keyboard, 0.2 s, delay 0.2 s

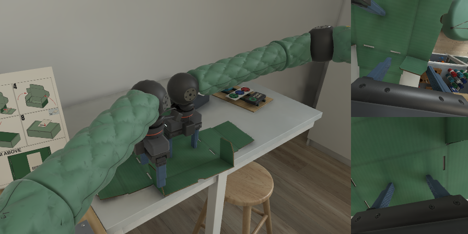R 19 552 712, 0 100 0, 86 0 51, 80. L -61 506 559, 0 100 0, 49 0 -87, 88. Base. Camera 567, 0 52 85, 100 0 0

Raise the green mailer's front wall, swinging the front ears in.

L> a9 r9 w15 x1
